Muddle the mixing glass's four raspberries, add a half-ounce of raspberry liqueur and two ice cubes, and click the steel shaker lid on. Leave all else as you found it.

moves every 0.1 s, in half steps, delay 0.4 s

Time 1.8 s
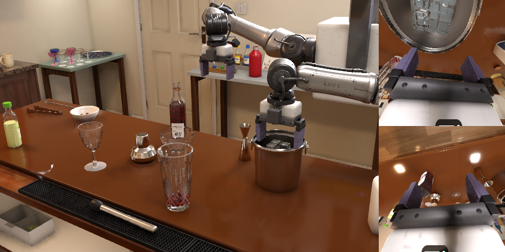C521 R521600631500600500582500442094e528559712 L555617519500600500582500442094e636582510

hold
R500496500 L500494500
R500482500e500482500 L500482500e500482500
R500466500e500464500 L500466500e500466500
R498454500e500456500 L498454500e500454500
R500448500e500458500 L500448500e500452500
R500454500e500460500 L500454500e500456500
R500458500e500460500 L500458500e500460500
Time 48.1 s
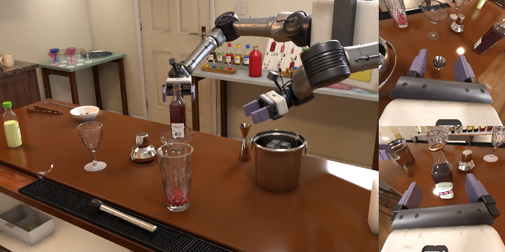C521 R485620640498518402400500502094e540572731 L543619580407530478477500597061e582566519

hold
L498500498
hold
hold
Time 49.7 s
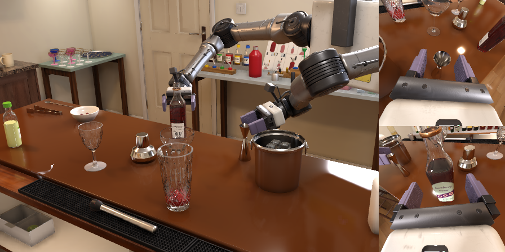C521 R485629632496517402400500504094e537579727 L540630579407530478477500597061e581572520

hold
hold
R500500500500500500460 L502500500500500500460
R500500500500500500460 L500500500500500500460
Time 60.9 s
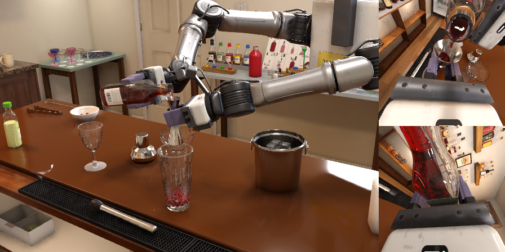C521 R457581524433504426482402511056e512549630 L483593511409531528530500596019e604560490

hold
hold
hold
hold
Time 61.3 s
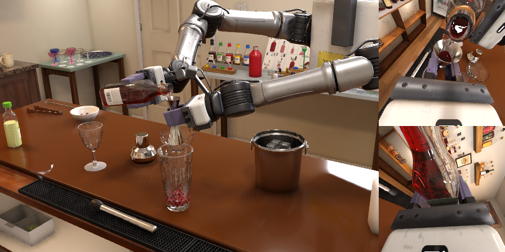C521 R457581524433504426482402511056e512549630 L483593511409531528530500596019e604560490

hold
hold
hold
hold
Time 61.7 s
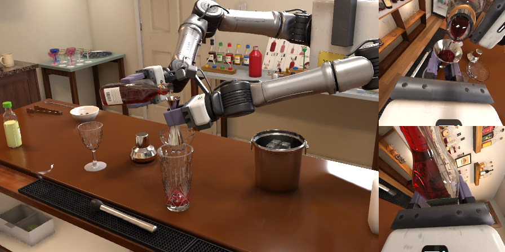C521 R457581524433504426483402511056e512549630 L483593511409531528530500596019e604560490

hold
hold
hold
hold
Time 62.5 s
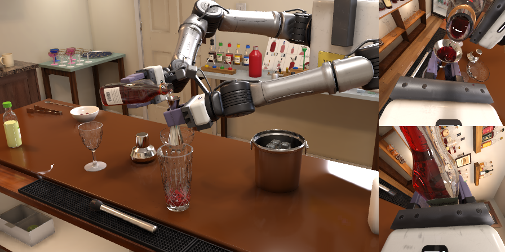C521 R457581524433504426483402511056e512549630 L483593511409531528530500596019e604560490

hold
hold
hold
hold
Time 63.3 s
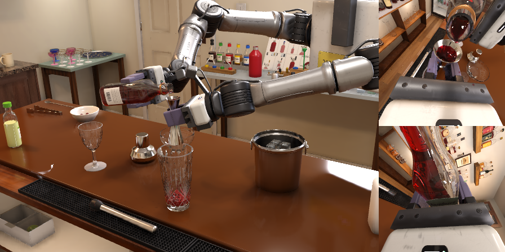C521 R457581524433504426483402511056e512549630 L483593511409531528530500596019e604560490

hold
hold
hold
hold
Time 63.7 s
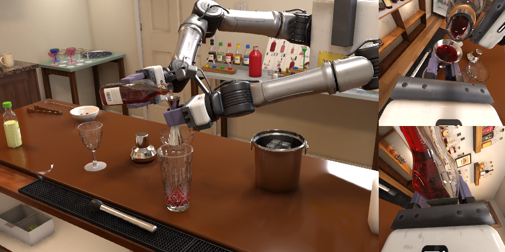C521 R457581524433504426483402511056e512549630 L483593511409531528530500596019e604560490

R500498500
R500506498495500493500
R502514498490500483500
R504518497487502480500
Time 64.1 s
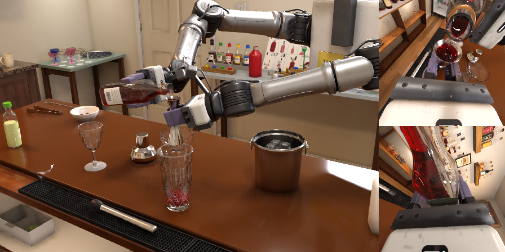C521 R457581524433504426483402511056e512549630 L483593511409531528530500596019e604560490

R504516497487500480500
R502512498490500483500
R500506498492500489500
R500500498
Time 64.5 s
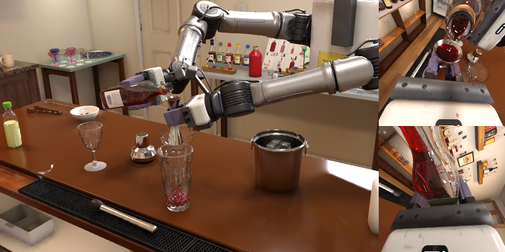C521 R458583523433505426476404515056e511551630 L483593511409531528530500596019e604560490

R500498500
hold
hold
hold
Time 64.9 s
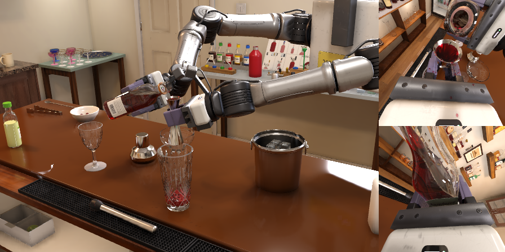C521 R458586523434508425464410523056e511554631 L483594511409531528530500596019e604560490

hold
hold
hold
hold
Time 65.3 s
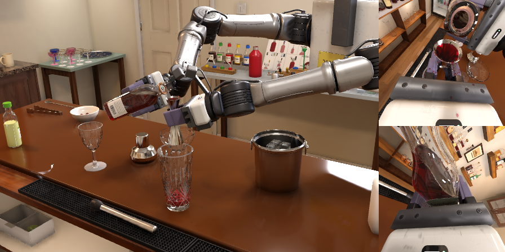C521 R458586523434508425464410523056e511554631 L483593511409531528530500596019e604560490

hold
R494498503495500495500
R489502506492500489500
R482506513490500483500
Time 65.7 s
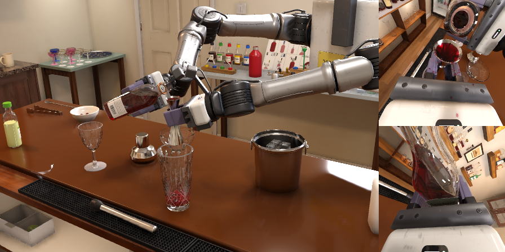C521 R458586523434508425464410523056e511554631 L483593511409531528530500596019e604560490

R480508519484500476500
R483508539484496472500 L497500496494500503500
R490510560484492474500 L497502492486500504500
R499508579489490479500 L494506489479500507500
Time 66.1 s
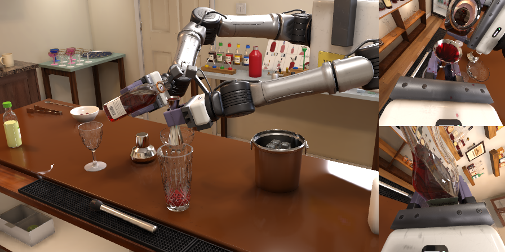C521 R457587524434509425460412525056e510556632 L483593511409531528530500596019e604560490

R510508585492486483500 L494506483471500510500
R515506589494484487500 L493508479467500511500
R515506591494486489500 L493506479467498511500
R517504591494486489500 L493506481465498511500
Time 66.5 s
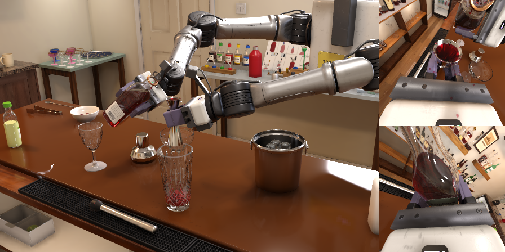C521 R454589532439512422442425534056e507560642 L483594510409531527530505595019e604560490

R519506590497484490500 L493506481465500511500
R519504590497484490500 L493504481465500511500
R519506590494484489500 L494502483465500511500
R519506592494486489500 L494500485463500511500
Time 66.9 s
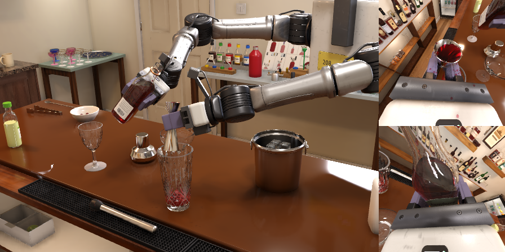C521 R457592552449515416431435531056e506563665 L482595506406529519528530591019e604562491

R521510592496486486500 L496500486463500511500
R525516591496484484500 L496498488465500511500
R531526589493484481500 L497498490465498511500
R537538588494486475500 L497498492465498511500
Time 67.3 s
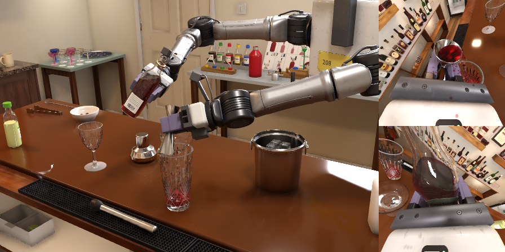C521 R461593571460516410422442524056e510569687 L480597502404525512524555580019e603564491

R540548583494488471500 L495496495465500511500
R543556579493488467500 L495496495465500509500
R548562572495488464500 L497496496465500509500
R548562570495488462500 L500494498465500511500
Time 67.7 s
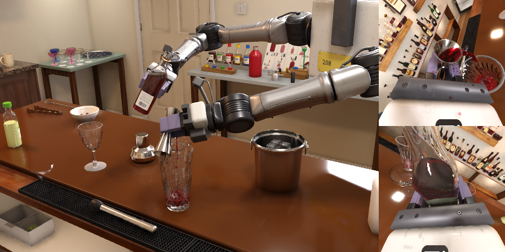C521 R467598592472517405413454517056e520578706 L480597499402519506518577561019e603564491

R548564566495490462500 L500496500465500511500
R537572549496492472500 L500496502465500511500
R524576529497494482500e504514501 L500496502465500511500
R512564512 L498494502465500511500
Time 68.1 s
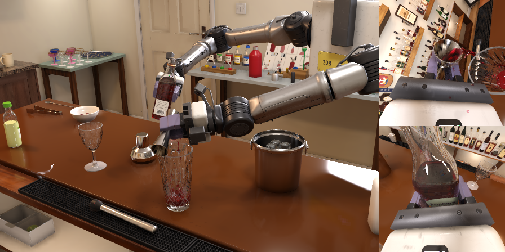C521 R476610609485518403403477511056e530582719 L479596498401512501512592538019e602562492

R503544504 L499494504465500511500
R500530500 L501494508467500511500
R500520500500500498500 L501498506469500510500e500512500
R500510500 L501498504477500507500
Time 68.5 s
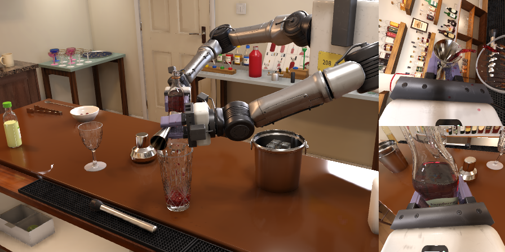C521 R484626620495518402400499505056e534584723 L479595498400504499504599512019e601561493

L500500502486500504500
hold
L500498500498500500500
hold
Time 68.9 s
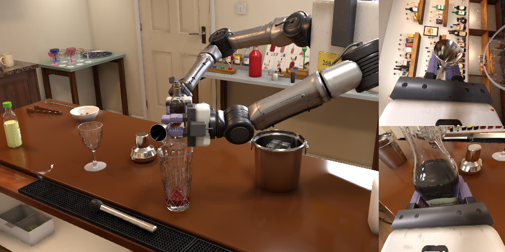C521 R485634621495517402400500505056e533587721 L480594500400495499496599487019e600562494

hold
L498500500
hold
hold
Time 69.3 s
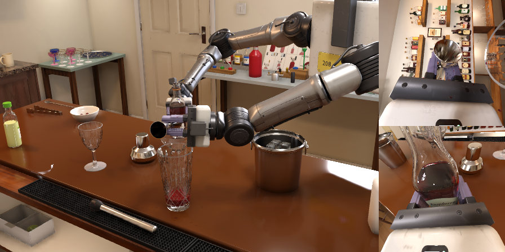C521 R485634621495518402400500505056e533588721 L480594500400494500494598480019e600562494

hold
hold
hold
hold
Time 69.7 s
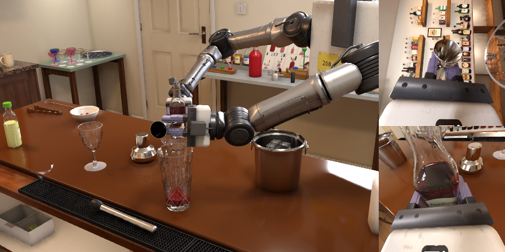C521 R485634621495518402400500505056e533588721 L480594500400494500494598480019e600562494

L500500500506500499500
L500500498512500496500
L499498496521500493500
R500500500500500500530 L497496496531500492500
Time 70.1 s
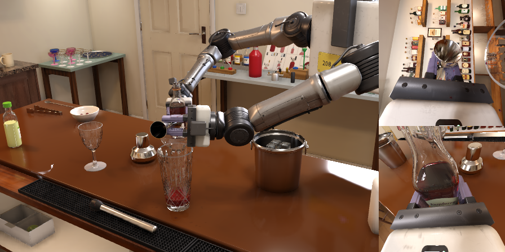C521 R485634621495518402400500505056e533588721 L480594500400494500494598480019e600562494

L498498498541500488500
L500500500548500485500
L500500502556500482500
L503498506560500481500
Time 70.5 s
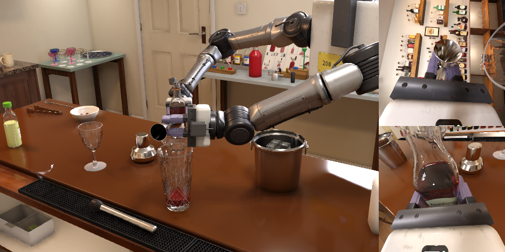C521 R485634621495518402400500505056e533588721 L480594500400497499497599490019e600562494

L504496512562500481500
L509494519562500481500
L524494539562496483500
L541496559563492485500
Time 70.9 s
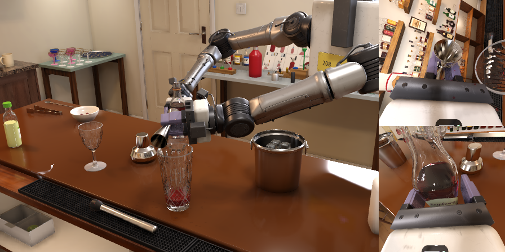C521 R485634621495517402400500505080e533588721 L480594500400508500508596526019e602562492

R500500500 L556498581557490488500
L566498596549488491500
L571500601541486492500
L571500603535484493500
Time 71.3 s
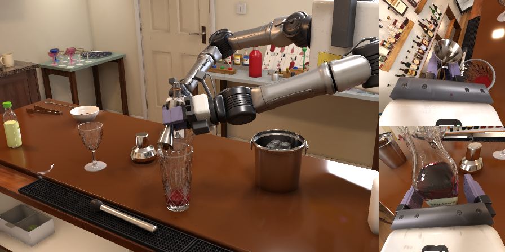C521 R485634621495517402400500505086e533588721 L482593505402521506519572567019e604557491

L571500603534484495500
L571500603532484498500
L571506603528484498500
L569516603526484496500
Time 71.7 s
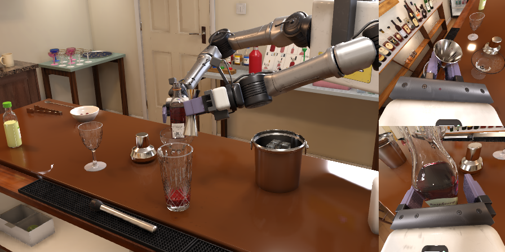C521 R485634621495518402400500505086e533588721 L496593524404526506516539591019e608547489

L566536598522482497500e454538531
L563554590518480499500e442556545
L556574581512480500500e437574555
L550590570506480501500
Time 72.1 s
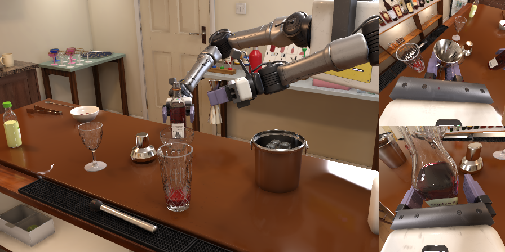C521 R485634621495518402400500505086e533588721 L512593547404528500505515599019e606547491

L545598560502480500500
L542602553500482500500
L529600536498488500500
L515592520500494500500
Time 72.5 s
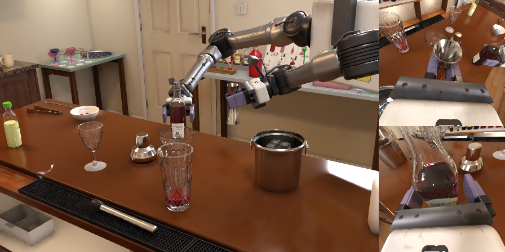C521 R485634621495518402400500505086e533588721 L526605566405530490490501600019e595558500

L505572507
L502550502e500528512
L500532500
L500522498500500500537
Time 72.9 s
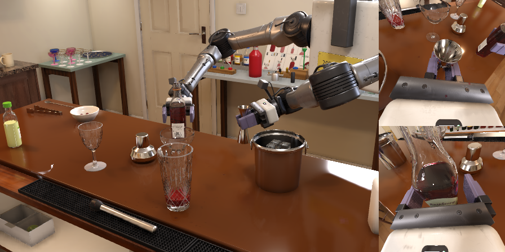C521 R485634621495518402400500505086e533588721 L535627578407530479478500597019e586579513

L500512498
hold
hold
hold
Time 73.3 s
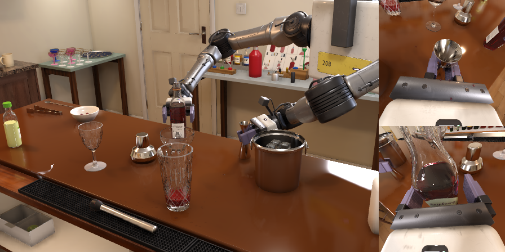C521 R485634621495518402400500505086e533588721 L536639579407530478477500597019e586588517

hold
hold
hold
hold
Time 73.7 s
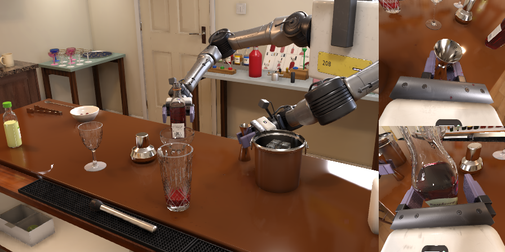C521 R485634621495518402400500505086e533588721 L536641579407530478477500597031e586589517

hold
hold
hold
hold
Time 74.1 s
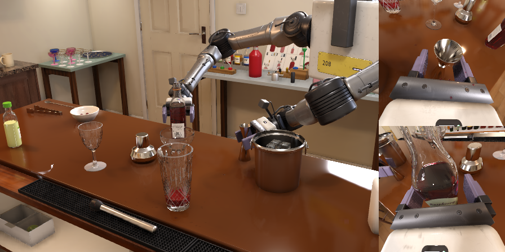C521 R485634621495518402400500505086e533588721 L536641579407530478477500597056e586589517

R500500502 L502500500
hold
hold
hold
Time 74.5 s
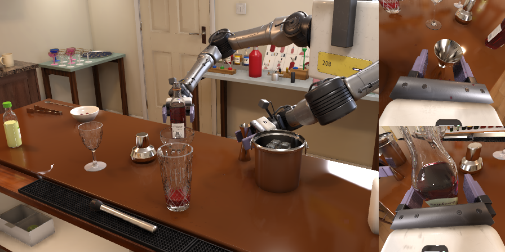C521 R485634621495518402400500505086e533588721 L536641579407530478477500597056e586589517

hold
hold
R500496516 L506486503
R501486536 L517466506
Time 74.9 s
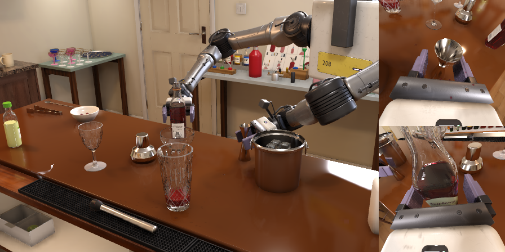C521 R485634621495517402400500505086e533588721 L536641578407530478477500597056e586589517

R502470560 L523442507
R504452572 L525420507
R503428566 L521404505
R501406548 L517394504e497436490
